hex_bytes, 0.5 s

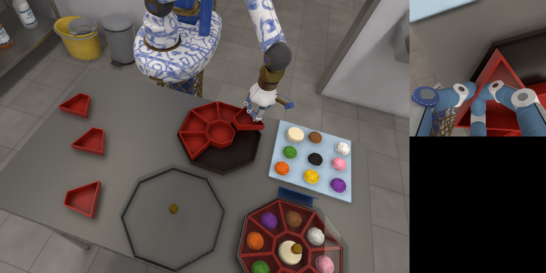R 228 690 567, -1 100 -1, -90 -1 -43, 0, tips 0 -10 144, 5 3 143, -5 4 143. Base. Camera 757, 6 83 56, 100 -7 0

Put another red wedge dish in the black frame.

7E883D8D4800800800F1E800800800800800800800800800800800800
